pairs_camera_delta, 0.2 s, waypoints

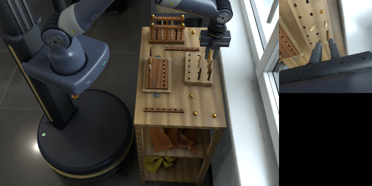R 294 -153 1162, 3 60 80, 100 3 -6, 22. Base. Camera 992, -4 -60 -80

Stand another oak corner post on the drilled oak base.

position x=+8 y=+7 z=+6 rotation rx=-0.1 ry=+0.3 rz=-0.3 | base forward=+0 left=+0 turn_left=+0.0
